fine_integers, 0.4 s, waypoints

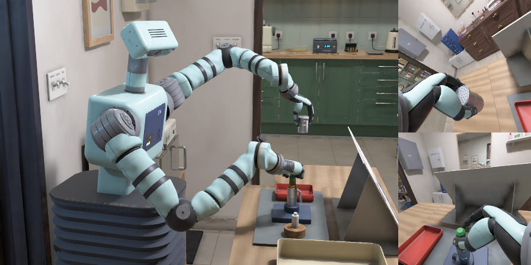R 545 50 148, -7 76 -64, 100 9 0, 12, tips 13 22 104, 13 56 105, 5 36 62. L 545 333 254, 0 0 -100, -76 -65 0, 28, tips 13 -19 105, 18 -60 105, 3 -58 105. Camera 726 -1706 729, -26 93 -24, 96 26 -1
54507,4971,14779,-16176,-17610,-7500,1158,1269,2225,10440,1282,5641,10531,520,3646,6231,54513,33348,25353,-28483,13196,42,2758,1258,-1885,10472,1849,-5977,10513,303,-5829,10493

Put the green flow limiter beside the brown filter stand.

54503,4941,14767,-16177,-17609,-7501,0,1324,3074,10268,1369,4612,10323,518,3650,6131,54510,33353,25367,-28486,13197,38,1302,1561,-4429,9673,1670,-4411,10118,346,-5194,10290
